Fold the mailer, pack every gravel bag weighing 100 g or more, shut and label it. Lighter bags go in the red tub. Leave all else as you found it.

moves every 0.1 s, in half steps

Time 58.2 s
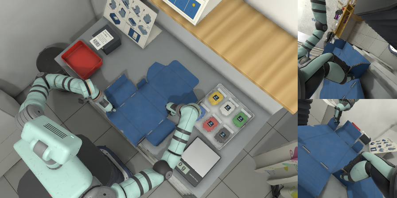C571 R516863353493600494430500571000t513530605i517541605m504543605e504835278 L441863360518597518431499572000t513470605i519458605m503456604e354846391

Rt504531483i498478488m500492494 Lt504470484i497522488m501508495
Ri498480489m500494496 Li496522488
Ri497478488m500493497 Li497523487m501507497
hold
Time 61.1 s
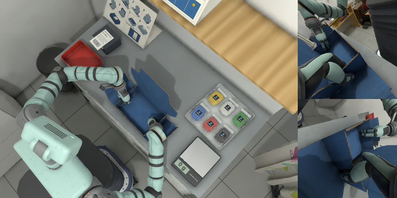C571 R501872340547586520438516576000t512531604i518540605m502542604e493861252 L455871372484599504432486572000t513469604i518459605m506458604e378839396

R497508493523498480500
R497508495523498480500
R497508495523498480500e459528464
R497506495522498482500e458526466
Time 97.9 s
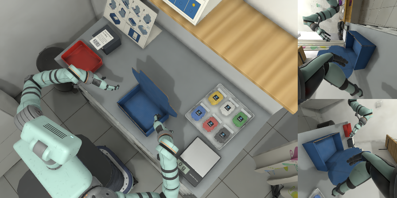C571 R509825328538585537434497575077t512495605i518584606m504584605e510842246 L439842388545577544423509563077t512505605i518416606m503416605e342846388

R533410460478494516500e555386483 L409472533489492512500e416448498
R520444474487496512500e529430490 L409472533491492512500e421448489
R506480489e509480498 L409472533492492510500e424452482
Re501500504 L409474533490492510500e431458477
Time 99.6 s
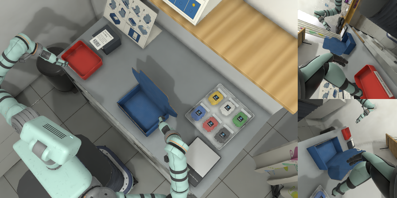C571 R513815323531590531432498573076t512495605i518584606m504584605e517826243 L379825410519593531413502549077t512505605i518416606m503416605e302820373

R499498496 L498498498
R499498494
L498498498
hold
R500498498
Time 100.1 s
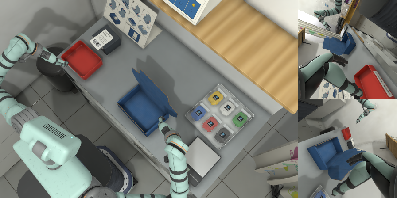C571 R513815323532590531432498573076t512495605i518584606m504584605e517826243 L379825410519593531413502549077t512505605i518416606m503416605e302820373

hold
B501497500
B503488502
L503496497 B505476504
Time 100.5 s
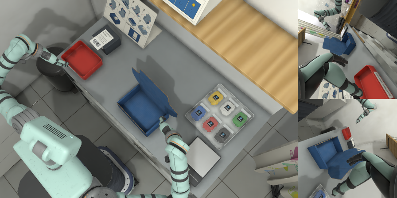C571 R515815322532590531432499573076t512495605i518584606m504584605e519826242 L380826409520593530412503548077t512505605i518416606m503416605e304820371

B506464505
B508454506
B510446508
B512441508
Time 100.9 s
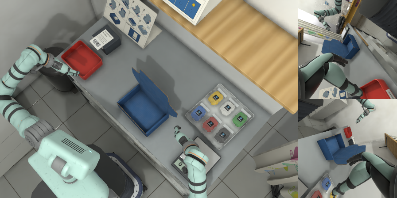C571 R533815311531590532430498572076t512495605i518584606m504584605e535826232 L396825395519593531411502547077t512505605i518416606m503416605e318820358

B512440508
B511441509
B511444508
B510450507
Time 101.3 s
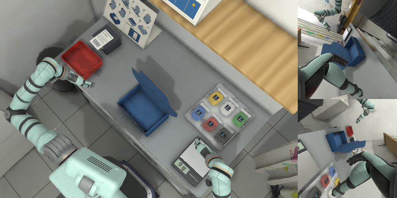C571 R553816299530590533429498570076t512495605i518584606m504584605e558826221 L415825380518593532410502544077t512505605i518416606m503416605e337820341

B508459506
B505471504
B503483502
hold
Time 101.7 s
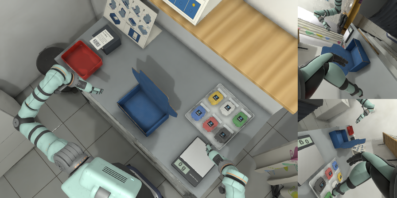C571 R562816294529590533428498569076t512495605i518584606m504584605e570826215 L423825374517593532410502543077t512505605i518416606m503416605e347820332

hold
hold
hold
hold
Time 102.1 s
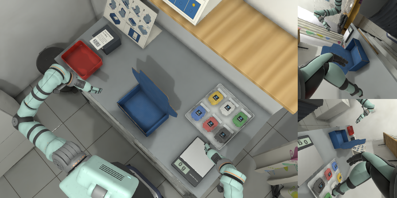C571 R561815295530590533428498569076t512495605i518584606m504584605e570826215 L422826374518593532410502543077t512505605i518416606m503416605e347820332

hold
hold
hold
hold
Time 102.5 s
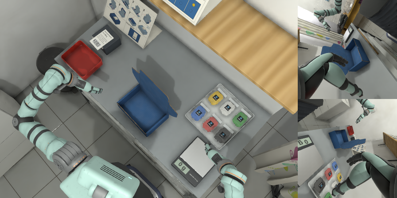C571 R561815295530590533428498569076t512495605i518584606m504584605e570826215 L422825374517593532410502543077t512505605i518416606m503416605e348820332

R500508498e511480476 L500506498e498498500
R502526498e524464448 L502524498e495504497
R502540498500500502500e526468448 L502538498500500502500e497518497
R502546498e521480458 L502542498e498530498
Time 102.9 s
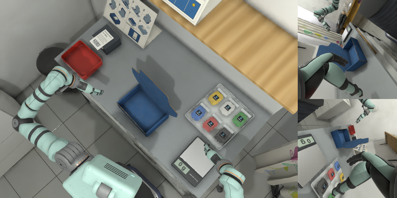C571 R561823295529590532428499569076t512495605i518584606m504584605e574821207 L423832374517593532410501543077t512505605i518416606m503416605e347822331

R500542498e517490467 L500540500e500536498
R499528496e513492476 L498530498500500498500e500534498
R497506493502500498500e506484483 L497510495
R495494493e500482490 L495496495
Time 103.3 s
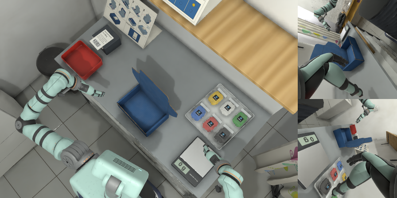C571 R562828295530590533428499570076t512495605i518584606m504584605e576818201 L423838375517593532410502543077t512505605i518416606m503416605e346829330

hold
hold
hold
R503504507m500499500
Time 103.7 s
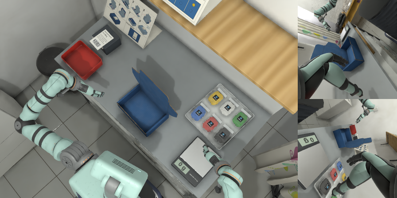C571 R561828295530590533428498569076t512495605i518584606m504584605e576817200 L422838374517593532410502543077t512505605i518416606m503416605e346828330

R505524534497502503500t500502500i500499500
R509546563494504507500t500506501i500497501m500498500
R511556580494504507500t500501500i501500500m500499500
R509558582494504507500t500504500i500498500m500498500
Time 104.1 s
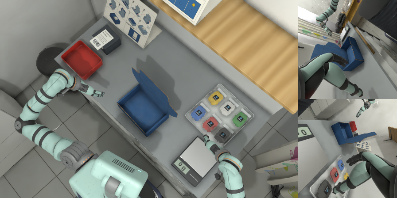C571 R563839309526592528430498571072t512498605i518583606m504582605e578823212 L422838374517593532410502543077t512505605i518416606m503416605e346828330

R509558580494506507500t500499499i500500499m500499500
R510558578494506507500t500501500i500501500
R510558578494506507500t500497500i500501500m500501500
R511558580495506505500t500498500
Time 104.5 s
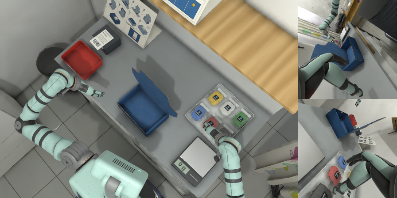C571 R566852327521595522433498574072t512497605i518583606m504582605e575831230 L422838374517593532410502543077t512505605i518416606m503416605e346829330

R511558580495506505500
R510554576495506505500
R505534544497504503500
R499508512
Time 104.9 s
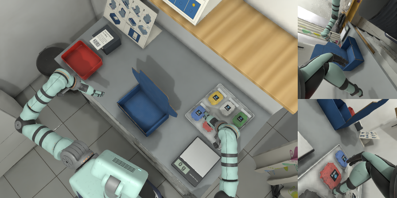C571 R567862340518597517435498576073t512497605i518582606m504582605e570834245 L422838375517593532410502543077t512505605i518416606m503416605e346829330

hold
hold
hold
hold
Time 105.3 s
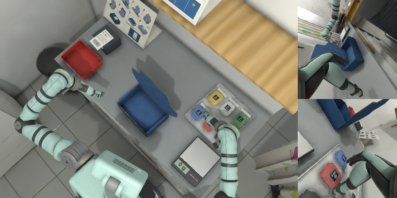C571 R567862340518597518435498576073t512497605i518582606m504582605e570835245 L422838374517593532410502543077t512505605i518416606m503416605e346829330

R502498498
hold
hold
hold
R500522498500502500500
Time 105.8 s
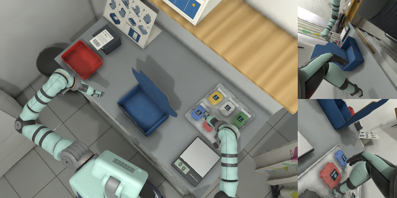C571 R568862340518597518435498576073t512497605i518582606m504582605e570835245 L422838374517593532410502543077t512505605i518416606m503416605e346829330

R500546498500506498500
R498552498500506498500
R499548496502506500500
R501528496
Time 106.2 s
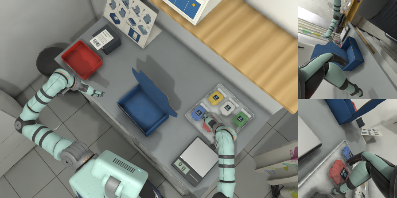C571 R568873340519597517439498579073t512497605i518582606m504582605e568841244 L422838374517593532410502543077t512505605i518416606m503416605e346829330

hold
hold
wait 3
R499496496
hold
